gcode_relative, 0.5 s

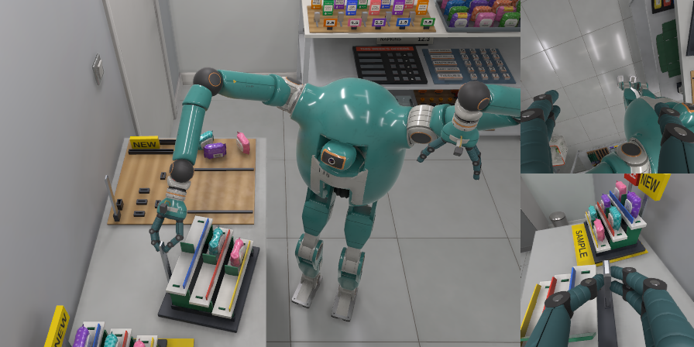R 644 -397 252, 77 6 -63, 10 -99 4, 3, tips 0 -11 145, 12 10 147, -12 10 147. L 279 323 522, 0 0 -100, 0 -100 0, 126, tips 0 75 145, 12 -74 147, -12 -74 147. Base. Camera 1383 233 1543, -63 -27 -73, -37 93 -1

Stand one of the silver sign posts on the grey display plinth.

T1 G91 G1 X0.5 Y-0.9 Z-20.7 A0.0 B0.0 C0.0 S0.0
